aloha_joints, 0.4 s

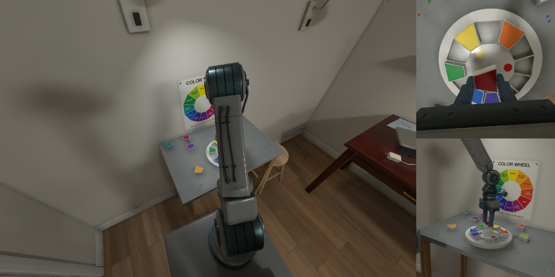R joints 13 37 -16 111 18 34 -17, 490 -201 75, 0 1 -100, -40 -92 -1, 40. Torso joints 538. Base. Camera -3 118 750, 63 -28 -72, -40 -92 0
[0.225, 0.649, -0.274, 1.944, 0.314, 0.588, -0.294, 0.36, 0.538, 0.000, 0.000, 0.000]

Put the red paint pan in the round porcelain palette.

[0.404, 0.690, -0.268, 1.905, 0.312, 0.584, -0.432, 0.31, 0.538, 0.000, 0.000, 0.000]
